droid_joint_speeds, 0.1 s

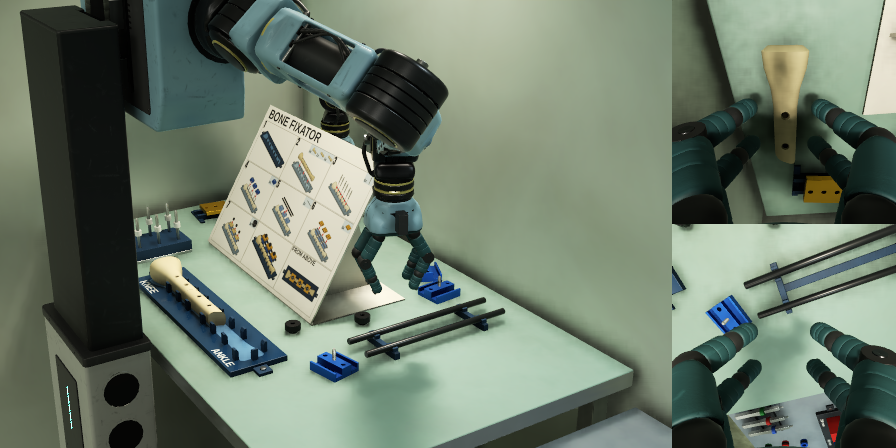R joints 42 83 -83 136 -125 68 -102, 273 -278 141, 0 0 -100, 95 -31 0, 43, tips 19 -29 131, 19 30 132, -19 29 131, -19 -29 131. L joints 77 36 -122 66 -83 50 -155, 514 281 53, 0 0 -100, -99 10 0, 44, tips 19 30 131, 19 -30 131, -19 -30 131, -19 30 131. Torso joints 908. Base. Camera -535 -1435 795, 48 79 -37, 85 -52 0

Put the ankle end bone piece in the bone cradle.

[0.00, 0.00, 0.00, 0.00, 0.00, 0.00, 0.00, 0.62, 0.000, 0.000, 0.000, 0.000, 0.000, 0.000, 0.000, 0.000, 0.000, 0.000, 0.000, 0.000, -0.08, -0.04, 0.01, -0.12, 0.03, -0.03, -0.01, 0.60, 0.000, 0.000, 0.000, 0.000, 0.000, 0.000, 0.000, 0.000, 0.000, 0.000, 0.000, 0.000, 0.000, 0.000, 0.000, 0.00]
